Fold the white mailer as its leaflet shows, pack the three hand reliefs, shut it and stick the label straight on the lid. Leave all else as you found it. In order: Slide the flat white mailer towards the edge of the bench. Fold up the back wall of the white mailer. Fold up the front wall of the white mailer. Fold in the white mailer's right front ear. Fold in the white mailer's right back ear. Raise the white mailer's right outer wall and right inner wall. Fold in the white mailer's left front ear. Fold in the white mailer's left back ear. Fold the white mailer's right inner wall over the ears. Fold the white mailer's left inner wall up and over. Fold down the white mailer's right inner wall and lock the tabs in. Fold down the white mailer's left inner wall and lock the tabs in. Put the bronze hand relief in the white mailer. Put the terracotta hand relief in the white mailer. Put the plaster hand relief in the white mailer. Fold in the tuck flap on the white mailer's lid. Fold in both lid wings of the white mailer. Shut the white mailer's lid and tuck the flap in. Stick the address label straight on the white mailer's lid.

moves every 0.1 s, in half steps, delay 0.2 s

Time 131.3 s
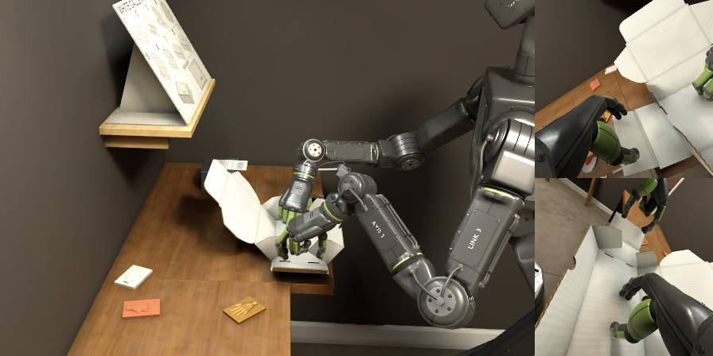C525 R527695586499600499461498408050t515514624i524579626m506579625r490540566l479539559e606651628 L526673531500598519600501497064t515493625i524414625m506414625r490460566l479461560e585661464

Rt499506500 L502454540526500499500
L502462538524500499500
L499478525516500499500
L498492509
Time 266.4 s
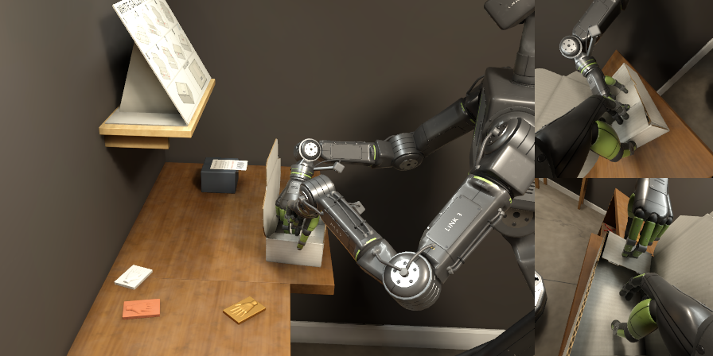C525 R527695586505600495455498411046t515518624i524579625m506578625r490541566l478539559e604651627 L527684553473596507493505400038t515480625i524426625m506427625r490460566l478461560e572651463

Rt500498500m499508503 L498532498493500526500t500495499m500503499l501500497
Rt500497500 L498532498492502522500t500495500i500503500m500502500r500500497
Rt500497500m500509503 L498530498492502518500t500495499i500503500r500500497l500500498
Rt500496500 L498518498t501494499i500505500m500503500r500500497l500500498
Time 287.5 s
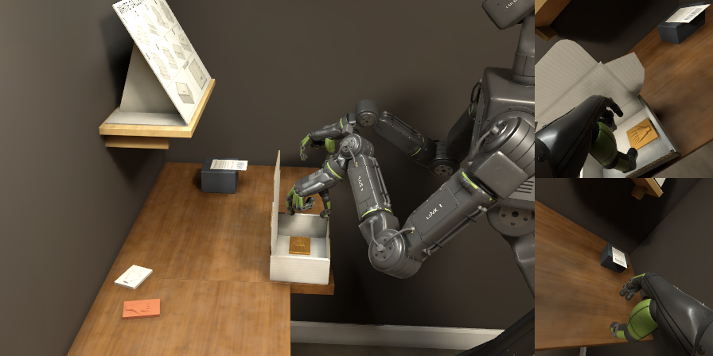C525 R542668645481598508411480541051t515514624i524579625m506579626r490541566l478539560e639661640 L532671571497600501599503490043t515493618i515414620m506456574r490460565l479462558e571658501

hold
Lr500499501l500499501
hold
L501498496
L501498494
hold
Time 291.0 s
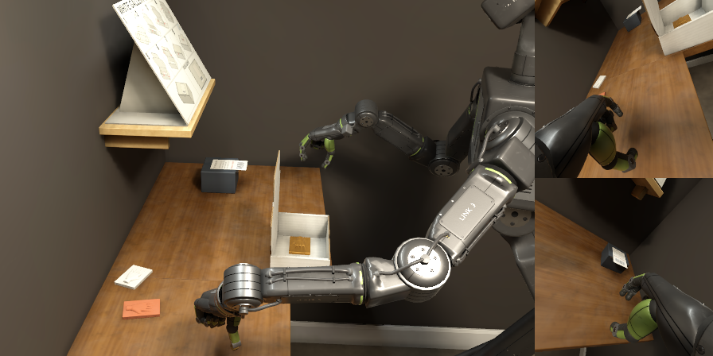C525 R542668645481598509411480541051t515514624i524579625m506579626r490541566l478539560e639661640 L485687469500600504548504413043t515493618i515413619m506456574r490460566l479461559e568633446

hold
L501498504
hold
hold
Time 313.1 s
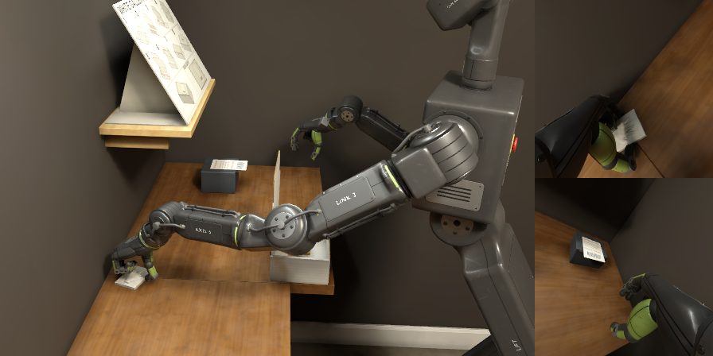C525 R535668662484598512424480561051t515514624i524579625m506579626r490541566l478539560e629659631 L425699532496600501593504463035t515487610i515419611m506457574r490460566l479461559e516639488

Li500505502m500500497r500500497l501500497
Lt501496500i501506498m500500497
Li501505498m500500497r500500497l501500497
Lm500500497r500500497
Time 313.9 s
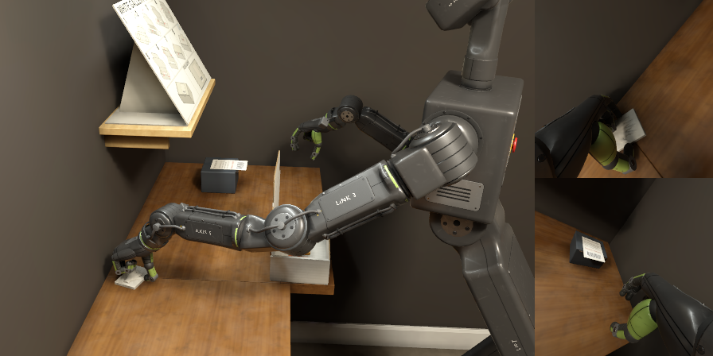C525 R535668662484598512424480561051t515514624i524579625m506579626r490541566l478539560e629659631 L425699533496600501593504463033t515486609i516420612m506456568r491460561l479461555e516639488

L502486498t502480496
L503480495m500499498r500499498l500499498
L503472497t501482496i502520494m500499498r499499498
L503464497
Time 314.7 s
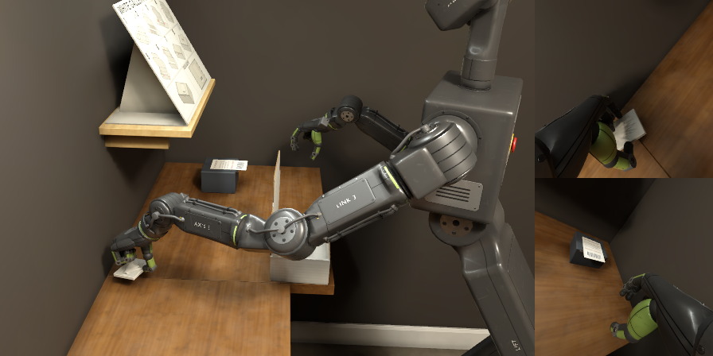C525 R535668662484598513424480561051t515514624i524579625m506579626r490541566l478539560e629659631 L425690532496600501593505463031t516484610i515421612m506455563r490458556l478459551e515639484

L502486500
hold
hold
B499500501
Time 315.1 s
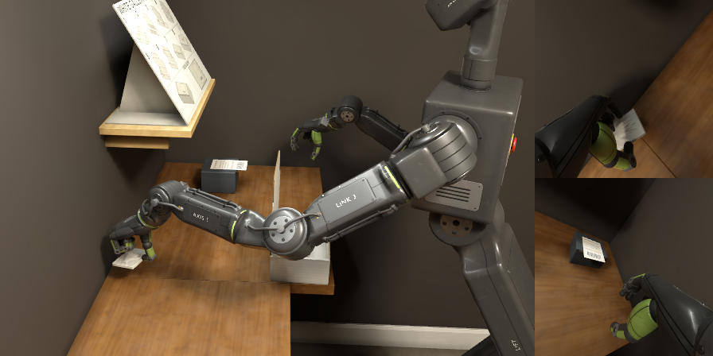C525 R535668662484598513424480561051t515514624i524579625m506579626r490541566l478539560e629659631 L425685532496600501593504463031t516484610i515421612m506455563r490458556l478459551e515638483

B493498510
B483496525
B471493541
B462490554
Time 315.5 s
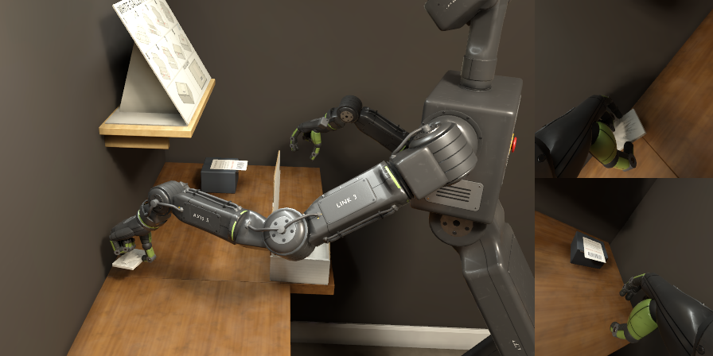C525 R533668660484598512422480560051t515514624i524579625m506579626r490541566l478539560e629659631 L427686528496600501593504465031t516484610i515421612m506455563r490458556l478459551e520638478

B457488562
B455487564
B459488558
B466490548
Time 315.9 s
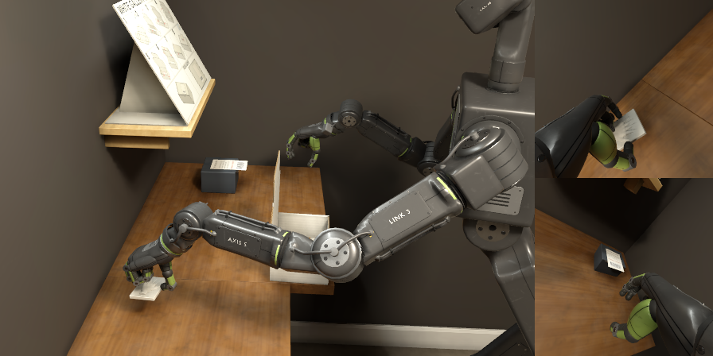C525 R531667641482598509413479546051t515514624i524579625m506579626r490541566l478539560e629659629 L448685492495600501598505481031t516484610i515421612m506455563r490458556l478459551e550638459

B476493536
B488497519
hold
hold
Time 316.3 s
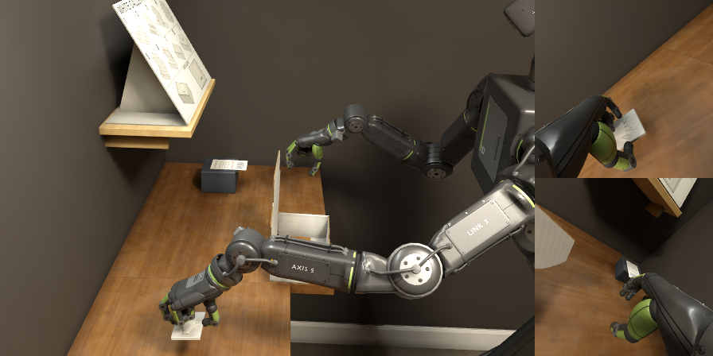C525 R531667627481598507408479534051t515514624i524579625m506579626r490541566l478539560e629659628 L469684469495600500600505495031t516484610i515421612m506455563r490458556l478459551e569638451

hold
hold
hold
Lt500483496i504520492r500499499
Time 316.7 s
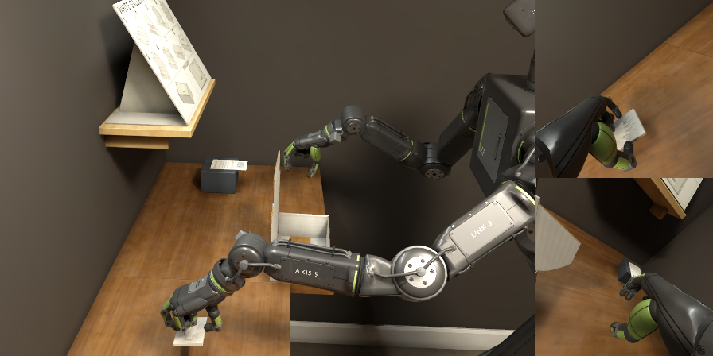C525 R529668627481598507408480533051t515514624i524579625m506579626r490541566l478539560e629659628 L467686469496600500600504495031t516484610i515421612m506455563r490458556l478459551e569638451

hold
hold
hold
L508496500
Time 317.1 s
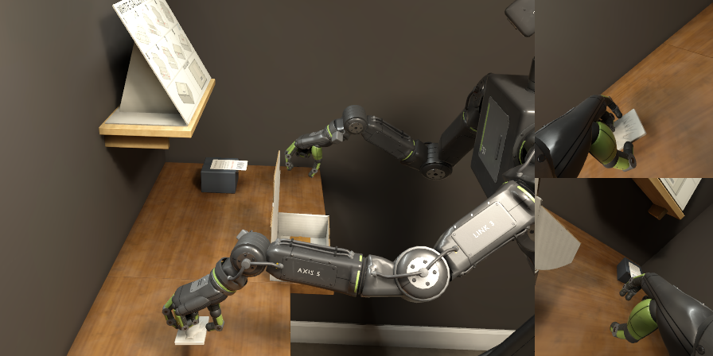C525 R530668627481598507408480534051t515514624i524579625m506579626r490541566l478539560e629659628 L468685469496600500600504495031t515484610i516421612m506455563r490457556l478459551e569638451

L540486508
L576476512
L592472517
L603470525
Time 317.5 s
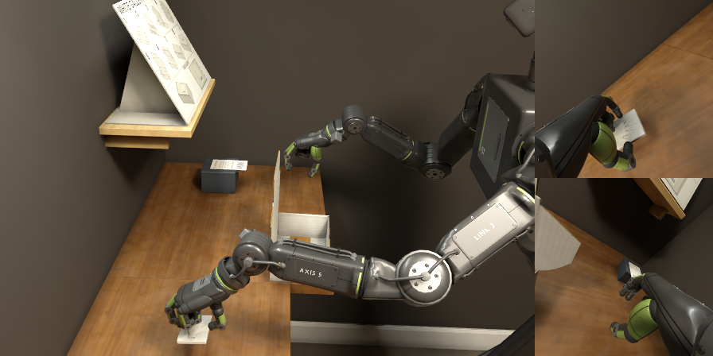C525 R530668627481598507408480533051t515514624i524579625m506579626r490541566l478539560e629659628 L474684470496600500600504495031t515484610i517421612m506455563r490457556l478459551e575643445

L620466538
L625466549500502498500
L622466554
L609470561
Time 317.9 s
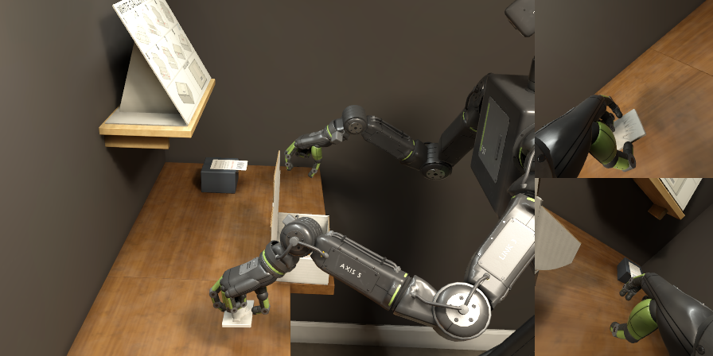C525 R530668627481598507408480533051t515514624i524579625m506579626r490541566l478539560e629659628 L498677478495600500600505494031t515484610i517421612m506455563r490457556l478459551e589650435

L596474566
L579480573500502498500
L566484578
L546488584e479516554
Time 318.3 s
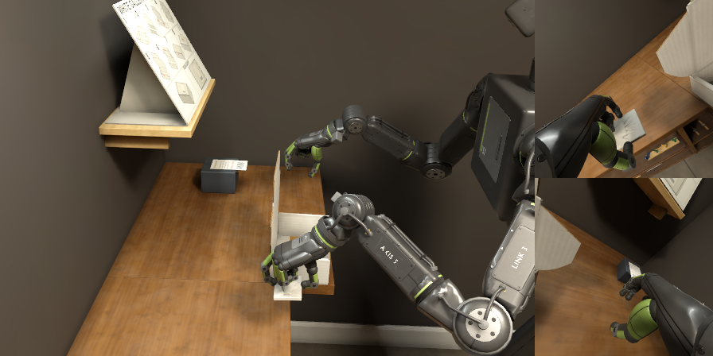C525 R530668627481598507408480533051t515514624i524579625m506579626r490541566l478539560e629659628 L520671491495600500600505494031t515484610i517421612m506455563r490457556l478459551e593654437

L529494588
L518496606502502498500
L512498626t502483496i502520492
L509498641500502500500e456490610
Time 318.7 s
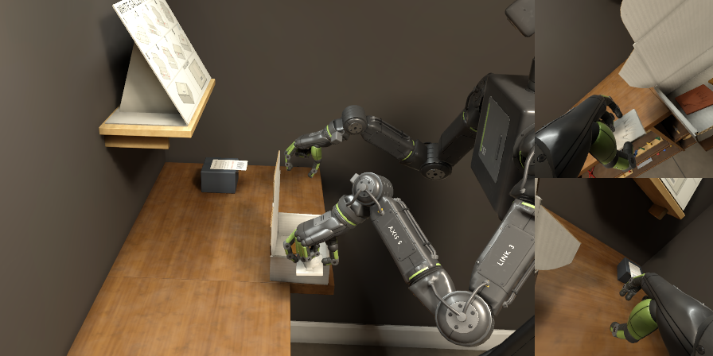C525 R530668627481598507408480533051t515514624i524579625m506579626r490541566l478539560e629659628 L529669511496600500600504493031t515484610i517421612m506455563r490457556l478459551e588658453

L510500651500502500500e454476612
L507500640e468476611
L504502618e486480599
L500508586502502502500e490480568
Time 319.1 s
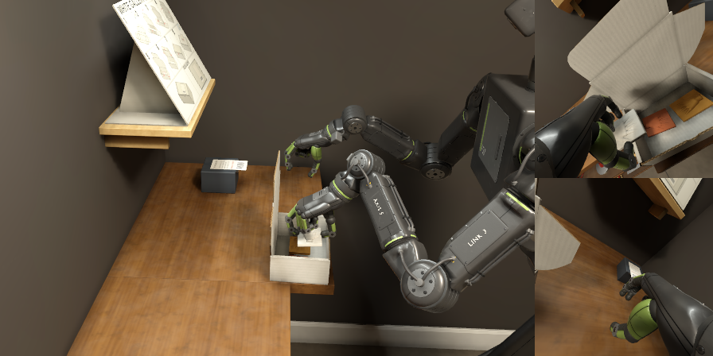C525 R530668627481598507408480534051t515514624i524579625m506579626r490541566l478539560e629659628 L530670543496600500600504491031t516484610i516421612m506455563r490457556l478459551e579654478

L496516548e486480530
L489552517e498498500
L484596503e516518490
L487602497e523524491
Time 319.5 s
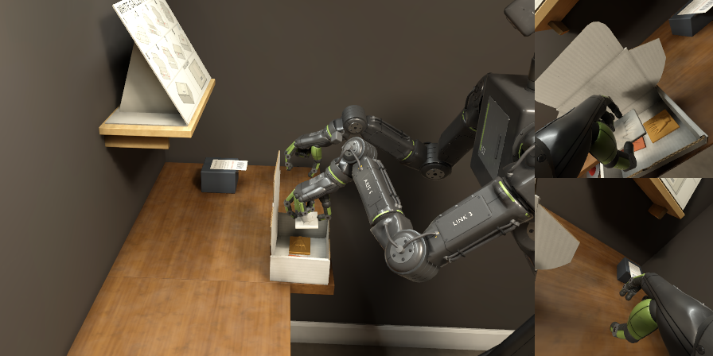C525 R530668627481598507408480534051t515514624i524579625m506579626r490541566l478539560e629659628 L529673559495600500599505491031t516484610i516421612m506455563r490457556l478459551e577651486

L493574495e518516496
L497544497e510510500
L500522498500500500500
L502510498
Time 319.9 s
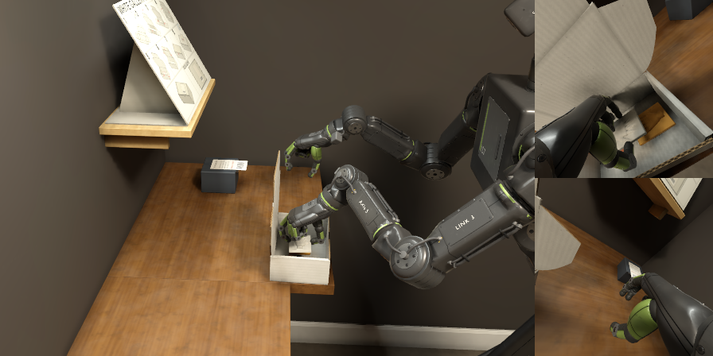C525 R530668627481598507408480533051t515514624i524579625m506579626r490541566l478539560e629659628 L527692559496600500599504491031t516484610i516421612m506455563r490457556l478459551e581655485

L502502498
hold
hold
hold
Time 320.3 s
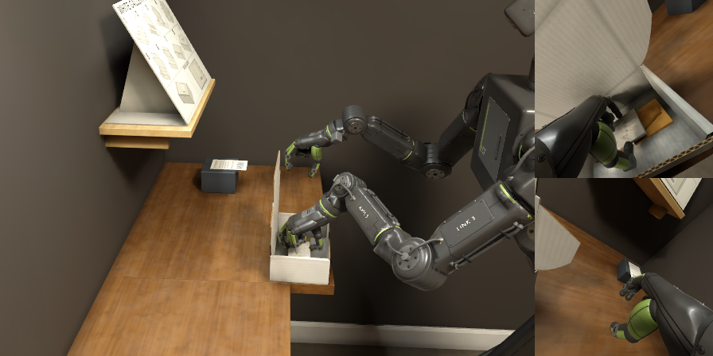C525 R530668627481598507408480534051t515514624i524579625m506579626r490541566l478539560e629659628 L527695559496600500599504491031t516484610i516421612m506455563r490457556l478459551e581655485

hold
hold
L499496496
hold
L502496498
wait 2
L502494498t500488498i502514496
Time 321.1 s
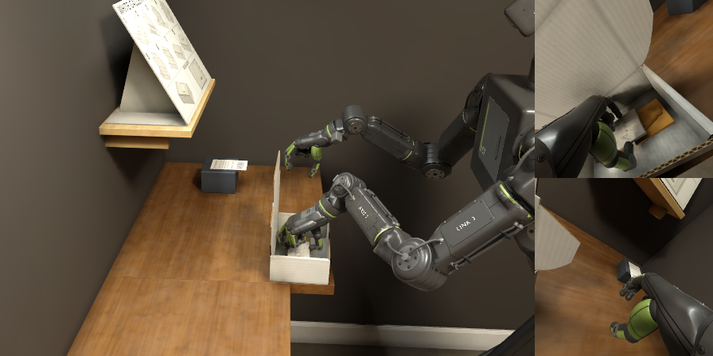C525 R530668627481598507408480533051t515514624i524579625m506579626r490541566l478539560e629659628 L526695559496600500599504491031t516484610i516421612m506455563r490457556l478459551e581655485

L502492498t500497500i500503500
L502490498t499501502i500499503
L504486499t499504506i500498505
L506472499t499503507i500497507
L509452496t501505506i500496505m500501503r500501502l500501502
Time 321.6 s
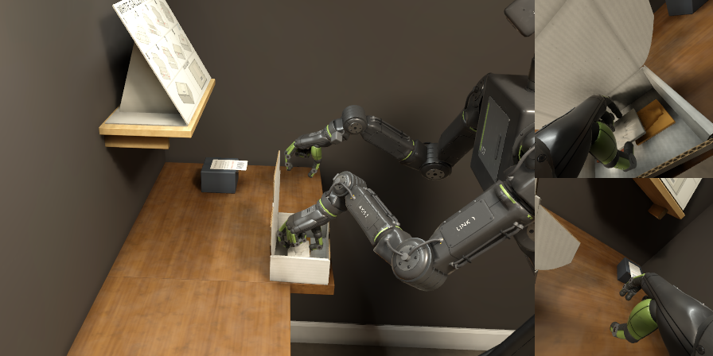C525 R530668627481598507408480533051t515514624i524579625m506579626r490541566l478539560e629659628 L526693559496600500599504491032t516485611i515420614m506455563r490457556l478459551e581655485

L516406497t500504503i500497502m500500506r500501504l500501503
L520376496t500504501i500498500m500500506r500503505l501503504e468468513
L514410497m500500506r500501506l501501505
L505468497i500499500m500501505
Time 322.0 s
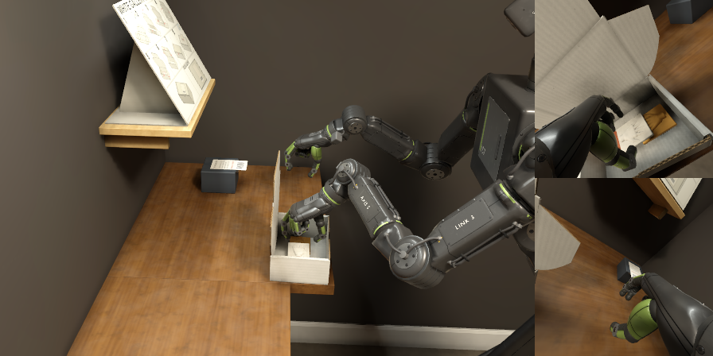C525 R530668627481598507408480533051t515514624i524579625m506579626r490541566l478539560e629659628 L529678559496600501599504491040t516490618i515415620m506456567r490459559l478460553e577651486

Lt500501500i500499500r500499503l500500503
Lm500500502r500500502
Lr500500502l500500501
Lt500502502i501497502m500500505
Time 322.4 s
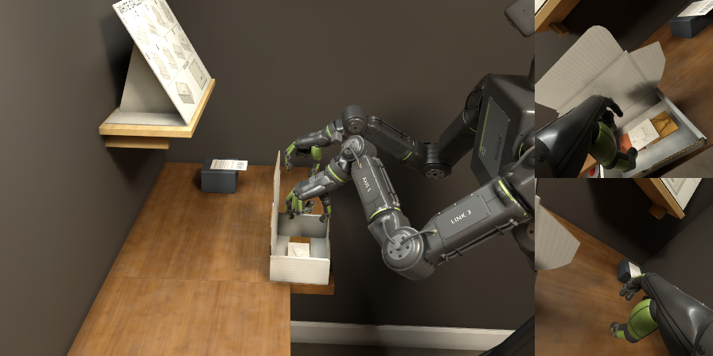C525 R530668627481598507408480533051t515514624i524579625m506579626r490541566l478539560e629659628 L530671559496600500599504491042t515492618i515414619m506457573r490459564l478461558e576650487

Lt500508504i503490505m499499521
Lt500514505i505488505m498471544
Lt496515502i507486502m500445544l501500501
Lt499511500m501447527
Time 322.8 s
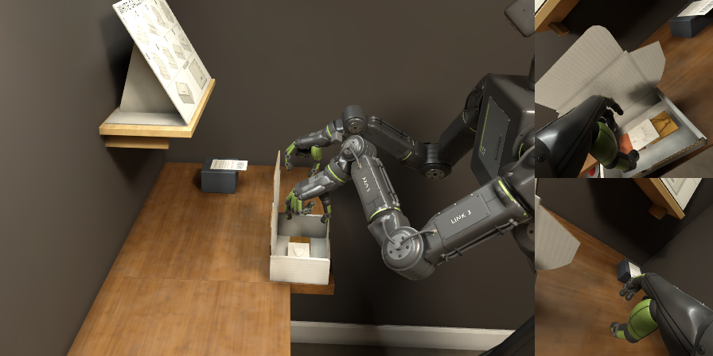C525 R530668627481598507408480533051t515514624i524579625m506579626r490541566l478539560e629659628 L530671559496600500599504491057t515501622i518404624m505453598r490459566l478461559e576650487

Lt502506500m502465507
Lt502503500i501498500m501484500
hold
hold
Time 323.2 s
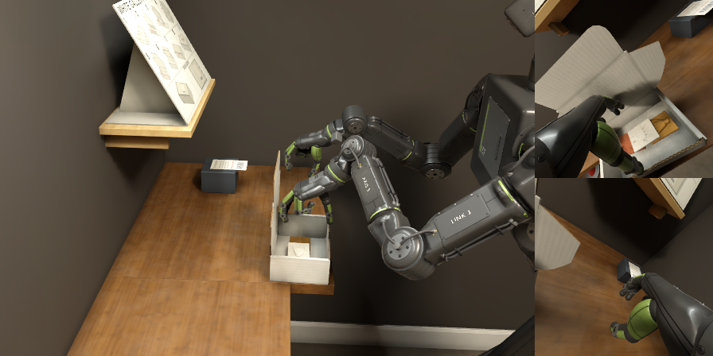C525 R530668627481598507408480533051t515514624i524579625m506579626r490541566l478539560e629659628 L530671559496600500599504491096t515512623i523394624m506397626r490459566l479461560e576650487

R523456452500494510500t500505500i500496501m500495500 L503498465497534503500t500492501i500507501m500505500
R542414407498488521500 L504498430491566506500t500483501i500512501m500512500
R542402389498488521500t500505500i500495500m500494499 L505496415490574510500i500513501m500512500
R530410391499488516500t500504500i500494500m500495500 L504498423490572510500t500487500i500512500m500512500e495478378
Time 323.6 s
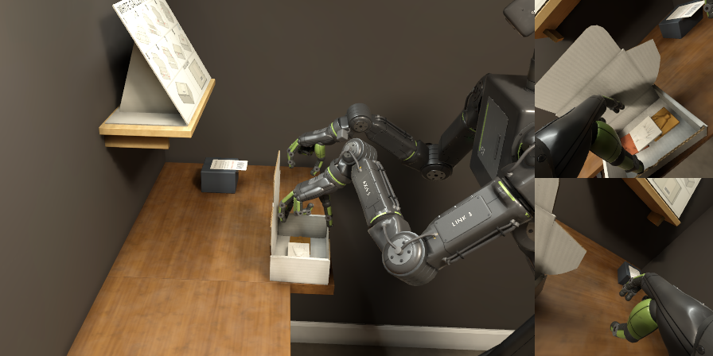C525 R534659618473596505408473530044t515517624i524576626m506576626r490541566l478539560e630660627 L530671552494600498594505467088t515504624i523401625m506400625r490459566l479461560e575651474

R518418400501488514500t500504500 L503502438490568510500t500486500i500512500m500512500
R508426404501488512500t500504500 L501502449490564512500t500485500i500511500m500512500
R502434405500488508500t500505499i500497499m500497499r500500499l501500499 L501504457493560514500t500488500i500511500m500512500
R496442405501490506500t500501500i500499500m501500500r500499500l501500500 L502504461493556514500t500497500i500511500m500512500
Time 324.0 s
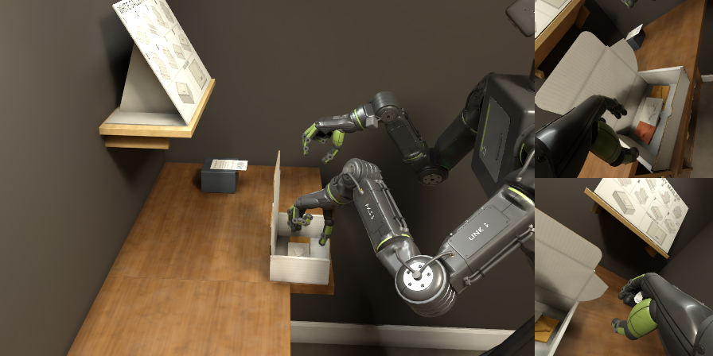C525 R538641595462592503410462521034t515522624i523571626m506571626r490541566l478539560e620661621 L530671537483598495564507423054t515486624i523417626m506416625r490459566l479461560e575645451

R488450406502492502500 L503506467493554516500t500498500i500505500m500505500
R475456411502492500500i500501500m500501500 L503508475493552516500t500498500i500504500m500504500
R448462417503492497500 L501512484495548517500t500502500i500501500m500501500
R418466419503492493500e407434468 L500522492495544517500t500496499i500505499m500504499r500500499l500500499
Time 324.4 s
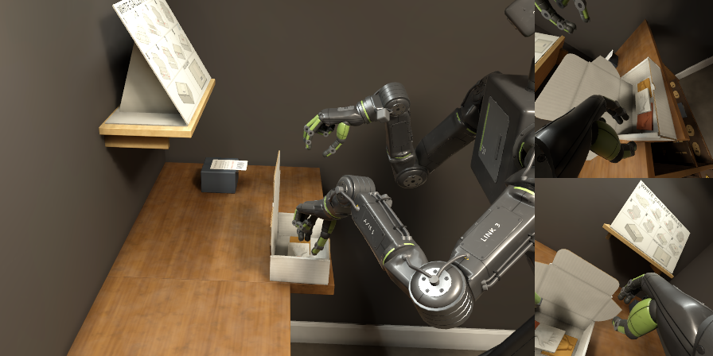C525 R535630575460592501410460515032t515523624i524570626m507570625r490540566l479539560e601656609 L530673530471596500526508404040t515480624i523426626m506426625r490459566l479461560e576639438

R394472424504494491500e407406493 L500562500498540521500t500501500i500501500m500501500r500501500l499500500
R388478436504496491500e418398499 L499596506500536520500t500494499i500503499m500503499r500500499l500500499
R429486464501498494500e453432500 L501570506499522515500t500501500i500499500m500499500r500500501l500500501
R478494490e486476503 L502520502t500500501
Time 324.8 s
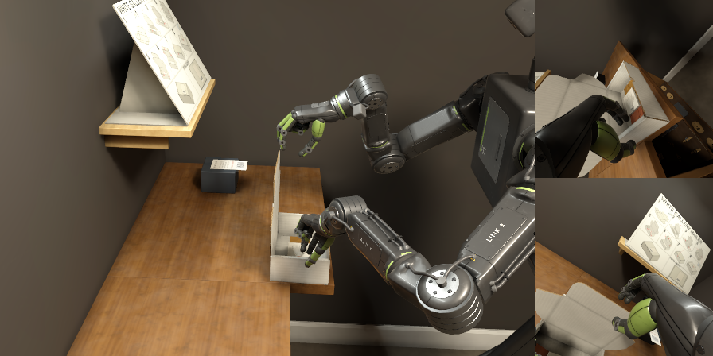C525 R513624558466594504406466509033t515523624i524570625m506570625r490540566l479539560e581638603 L530686530459591509494507400035t515479624i523429625m506428625r490460566l478461559e579640435

Lm500499501
hold
L502498502
hold
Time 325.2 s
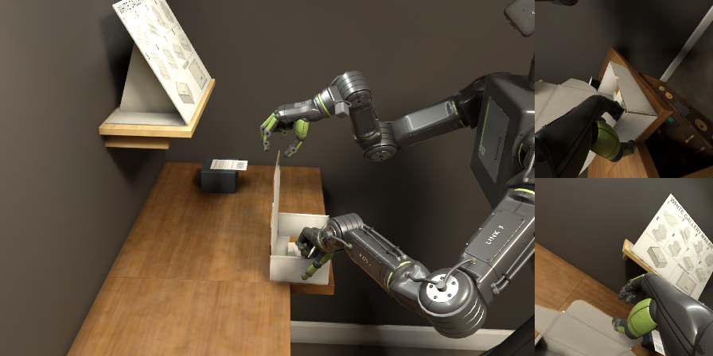C525 R511623556467594503406467509033t515523624i524570625m506570625r490540566l479539560e579635603 L530689530457589510491507401036t515479625i523429625m506428625r490459566l478461560e579640435

L501500504
R502498502 L501500504
hold
hold
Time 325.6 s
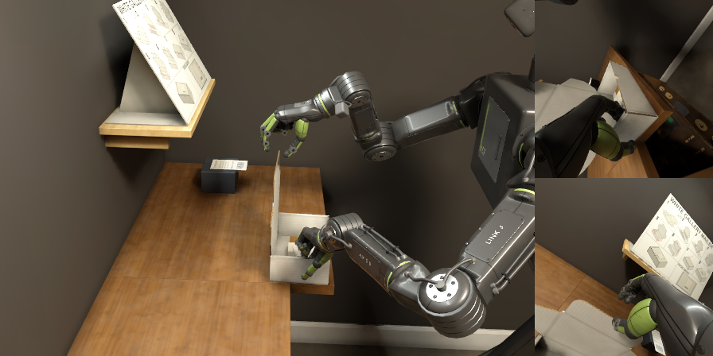C525 R510624556467594503406467509033t515523624i524570625m506570625r490540566l479539560e579635604 L529689531457590510491507401036t515479625i523429625m506428626r490459566l478461560e579641436

hold
hold
R502522502t500505500i500496500m500495500 L502506502
R502546502 L502512502
R502548502t500505500i500496500m500495500 L504512501
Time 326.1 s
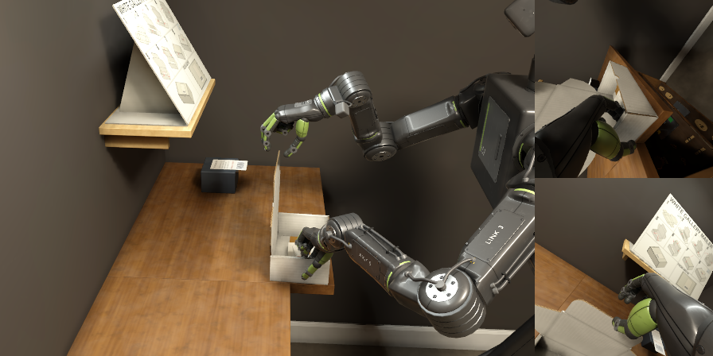C525 R510625556467594503406467509031t515524624i524569625m506569625r490540566l479539560e580636604 L529690531457590510491507401036t515479625i523429625m506428626r490459566l478461560e579641436

R502536502500498502500t500504500i500496500m500495500 L502508502
R502524500t500504500i500496500m500495500 L502508502
R502514500500500500500t500504500i500496500m500495500
Rt500504500i500496500m500495500
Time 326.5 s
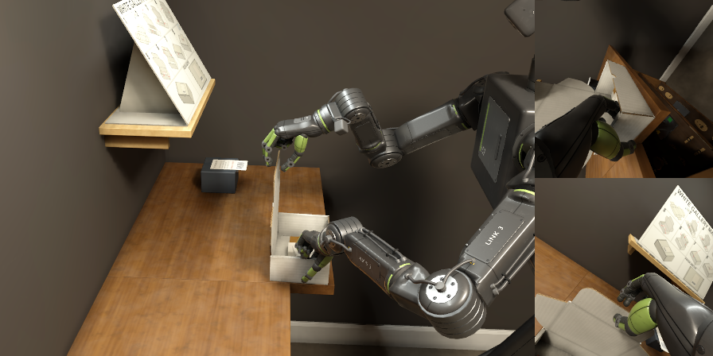C525 R510634556466594503406466508019t515530624i524564625m506562625r490540566l479539560e584641606 L529692531456589510491507401036t515479625i523429625m506428626r490460565l478461560e580642436

R502500502t499504500i500496500m500495500
Rt499504500i500495500m500495500 Lr500501502
Rt500504500i500495500m500495500
Rt500505500i500495500m500495500
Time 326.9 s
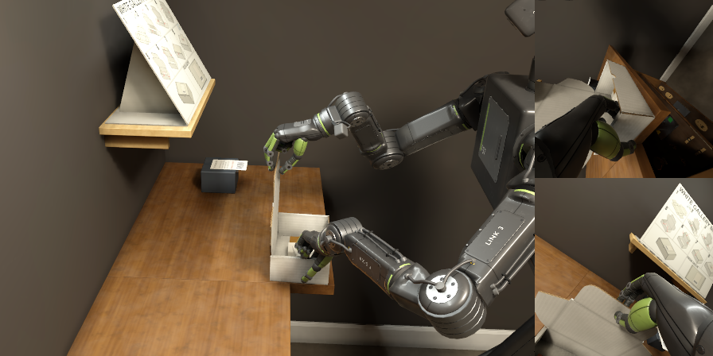C525 R510635556466594503406466508008t515535624i524559625m506556625r490540566l479539560e585642606 L529692531456589510491507401036t515479625i523429625m506428626r490460565l478461560e580642436

Rt500505500i500495500m500495500
Rt500500499i500495500m500500499
Rt500504498i500499499m500497498 Lr500500503
Rt501510496i499498498m500495497r500500498l500500498
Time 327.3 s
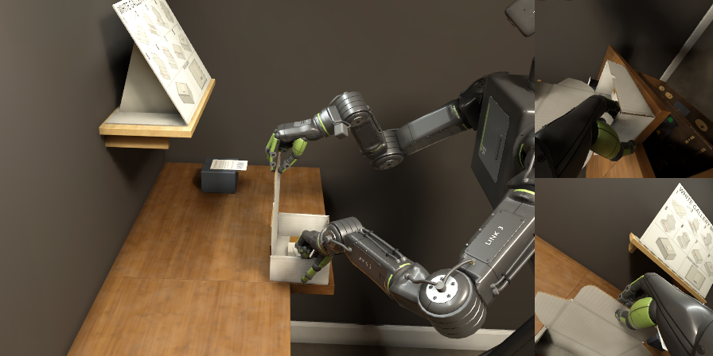C525 R511635557466594503406466508002t515537625i524554626m506553626r490540566l479539560e585642606 L529692531456589510491507401036t515479625i523429625m506428626r490460565l478461560e580642436

R504498499t502514495i499497497m499493497r500500497
Ri499496498m499494497l501500497
Rr500500497
Rt501511497r500500497l501500497
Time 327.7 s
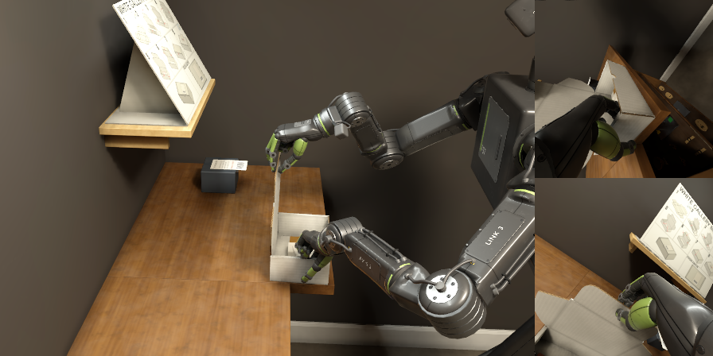C525 R511635556466594503406466508000t515539624i524553624m506553625r490540564l479539558e585642606 L529692531456589510491507401036t515479625i523429625m506428626r490460565l478461560e580642436

Rr500500497
R508498500502500510500m500493497r500500497l500500498
R520500500504500528500r500500497l500500498 Lr500499503
R532504497504500540500
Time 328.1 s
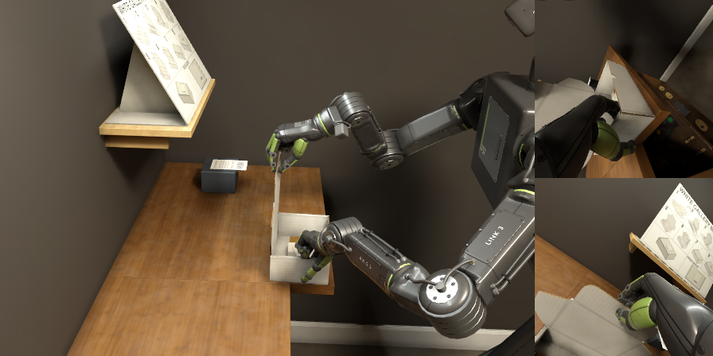C525 R511635556464593504407464508000t515539624i524554625m506553625r491540560l479539555e586643606 L529692531456589511491507401036t515479625i523429625m506428626r490460565l478461560e580642436

R534510497503500544500m499493496r499501498l500501498 Lr500499504
R536516496504500546500
R536524496504500546500e568540531
R534534497506500548500i498494498m499491496r500501499l500501499e571538528
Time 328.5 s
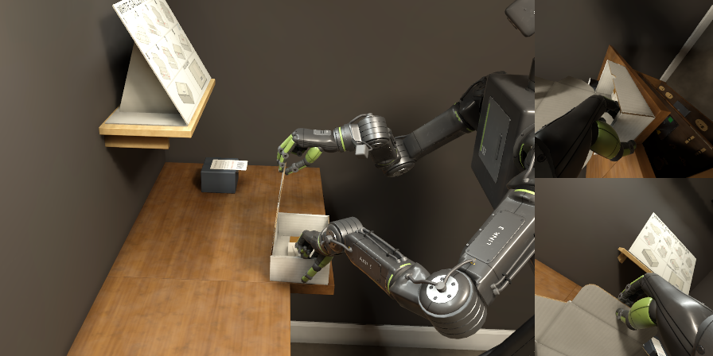C525 R517636556435576506424435507000t515540624i524555625m506554626r490540558l479540552e598652612 L529692531456589510491507401036t515479625i523429625m506428626r490460566l478461560e580642436

R528542498506500548500e572538520 L502508500
R520552500506500548500t502507498i498491497m500489495r500502499e566534513 Lr501500502
R512560499506500548500e554526505
R506566499506500546500t502506498i499491497m500490495l500501499e536518498 Lr500501502
